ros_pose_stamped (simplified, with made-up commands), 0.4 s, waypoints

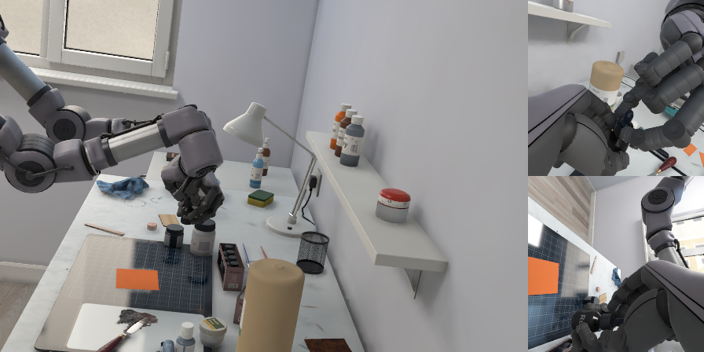R 599 14 273, 38 52 -77, -75 66 8, 25, tips 15 27 125, 22 67 125, 5 67 125, -11 40 66, -27 38 60. L 601 19 233, -48 -59 -65, -78 63 0, 19, tips 13 -31 124, 22 -64 125, 5 -66 125, -12 -43 56, -28 -40 51. Base. Camera 585 -1392 767, 12 95 -29, 99 -8 15
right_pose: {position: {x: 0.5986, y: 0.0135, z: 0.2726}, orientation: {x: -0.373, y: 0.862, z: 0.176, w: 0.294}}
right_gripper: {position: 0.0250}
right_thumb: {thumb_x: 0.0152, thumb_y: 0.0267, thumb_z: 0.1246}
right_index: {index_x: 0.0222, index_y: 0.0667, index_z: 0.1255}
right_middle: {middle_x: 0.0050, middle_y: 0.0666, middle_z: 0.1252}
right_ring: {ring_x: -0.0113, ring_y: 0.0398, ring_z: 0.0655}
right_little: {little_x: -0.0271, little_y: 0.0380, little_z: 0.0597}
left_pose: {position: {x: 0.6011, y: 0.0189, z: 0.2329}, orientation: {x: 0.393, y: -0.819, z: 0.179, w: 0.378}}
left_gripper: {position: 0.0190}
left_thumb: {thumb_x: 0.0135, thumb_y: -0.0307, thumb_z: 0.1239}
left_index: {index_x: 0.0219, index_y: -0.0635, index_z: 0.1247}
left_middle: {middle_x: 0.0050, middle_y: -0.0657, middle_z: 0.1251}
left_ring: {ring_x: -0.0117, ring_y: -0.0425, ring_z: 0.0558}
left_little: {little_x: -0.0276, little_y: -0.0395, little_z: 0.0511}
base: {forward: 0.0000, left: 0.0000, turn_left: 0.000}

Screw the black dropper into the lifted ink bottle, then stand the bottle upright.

right_pose: {position: {x: 0.5981, y: 0.0181, z: 0.2690}, orientation: {x: -0.335, y: 0.914, z: 0.150, w: 0.171}}
right_gripper: {position: 0.0253}
right_thumb: {thumb_x: 0.0155, thumb_y: 0.0267, thumb_z: 0.1246}
right_index: {index_x: 0.0221, index_y: 0.0667, index_z: 0.1255}
right_middle: {middle_x: 0.0050, middle_y: 0.0667, middle_z: 0.1252}
right_ring: {ring_x: -0.0115, ring_y: 0.0397, ring_z: 0.0656}
right_little: {little_x: -0.0271, little_y: 0.0380, little_z: 0.0598}
left_pose: {position: {x: 0.5997, y: 0.0235, z: 0.2325}, orientation: {x: 0.366, y: -0.832, z: 0.167, w: 0.383}}
left_gripper: {position: 0.0044}
left_thumb: {thumb_x: 0.0186, thumb_y: -0.0646, thumb_z: 0.1089}
left_index: {index_x: 0.0210, index_y: -0.0471, index_z: 0.1188}
left_middle: {middle_x: 0.0050, middle_y: -0.0483, middle_z: 0.1176}
left_ring: {ring_x: -0.0115, ring_y: -0.0418, ring_z: 0.0565}
left_little: {little_x: -0.0272, little_y: -0.0387, little_z: 0.0517}
base: {forward: 0.0001, left: 0.0004, turn_left: 0.000}
